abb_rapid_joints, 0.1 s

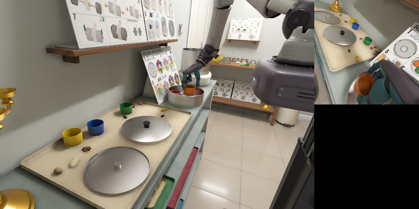R joints 40 62 -19 87 -114 -64 50, 420 -291 108, -10 15 -98, 82 57 0, 36, tips 15 12 124, 15 81 125, 6 45 62, -10 43 56, -22 41 51. Torso joints 864. Base. Camera 199 620 400, 38 -84 -40, -90 -43 4
MoveAbsJ [39.9,62.3,-19.4,86.8,-114.2,-63.9,50.1], vmax, fine, tool0;
g_MoveTo 36.4;
Set_thumb [14.9,11.9,124.2];
Set_index [15.3,81.4,125.3];
Set_middle [6.3,45.3,62.4];
Set_ring [-9.8,43.0,55.7];
Set_little [-21.7,41.5,50.7];
Set_torso [864.2];
Set_base [0.0,0.0,0.0];

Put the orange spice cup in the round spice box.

MoveAbsJ [40.6,66.2,-18.5,85.1,-112.6,-62.5,48.2], vmax, fine, tool0;
g_MoveTo 21.4;
Set_thumb [15.5,27.2,122.4];
Set_index [16.4,66.6,123.4];
Set_middle [6.3,45.0,62.6];
Set_ring [-9.9,43.2,55.6];
Set_little [-21.0,40.7,51.4];
Set_base [-0.1,-0.1,0.0];
